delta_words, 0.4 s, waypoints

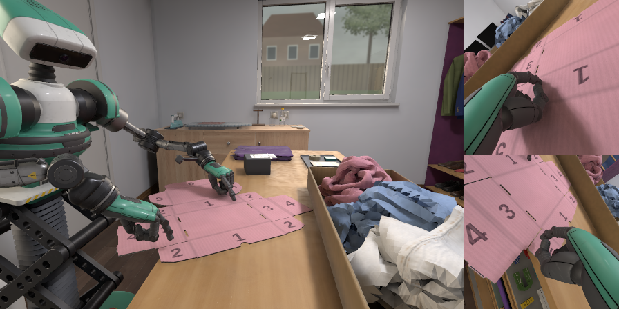R -188 303 472, 6 100 -2, 83 -4 55, 0, tips 32 78 95, 29 109 121, 5 41 64, -10 37 59, -22 37 55. L -34 339 837, 21 96 -19, -71 29 65, 0, tips 33 -78 94, 28 -110 121, 5 -40 64, -10 -38 59, -22 -38 55. Base. Camera 1131, 0 21 98, 100 1 0

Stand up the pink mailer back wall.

R left 40 down 12 near 45 tipnear 5 ccw 13 tipleft 9t500500500i501500500m500500501r500500500l500500500 L right 1 down 3 away 1 tipaway 1 tipleft 1t500500500i500504502m500500501r500500500l500500500 B500500500
